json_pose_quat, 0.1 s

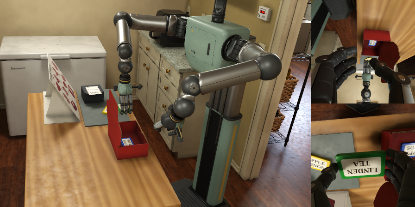R 472 -167 986, -1 1 -100, 24 97 1, 92, tips 0 -58 144, 23 52 146, 0 52 146, -23 52 146. L 522 291 1115, -14 -62 -77, 97 -22 0, 25, tips 0 22 145, 23 -21 147, 0 -20 147, -23 -21 146. Base. Camera 1227 1240 1821, -50 -74 -45, -85 53 9
{"right": {"position": [0.472, -0.167, 0.986], "rotation": [0.004, -0.118, -0.993, -0.005], "gripper": 0.092, "thumb": [0.000, -0.058, 0.144], "index": [0.023, 0.052, 0.146], "middle": [0.000, 0.052, 0.146], "ring": [-0.023, 0.052, 0.146]}, "left": {"position": [0.522, 0.291, 1.115], "rotation": [0.210, 0.736, 0.587, -0.264], "gripper": 0.025, "thumb": [0.000, 0.022, 0.145], "index": [0.023, -0.021, 0.147], "middle": [0.000, -0.020, 0.147], "ring": [-0.023, -0.021, 0.146]}, "base": [0.000, 0.000, 0.000]}

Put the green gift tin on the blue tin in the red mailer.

{"right": {"position": [0.491, -0.106, 0.986], "rotation": [0.002, -0.118, -0.993, -0.007], "gripper": 0.077, "thumb": [0.000, -0.055, 0.145], "index": [0.023, 0.050, 0.146], "middle": [0.000, 0.050, 0.146], "ring": [-0.023, 0.050, 0.146]}, "left": {"position": [0.523, 0.291, 1.116], "gripper": 0.026, "thumb": [0.000, 0.023, 0.145], "middle": [0.000, -0.021, 0.147]}}
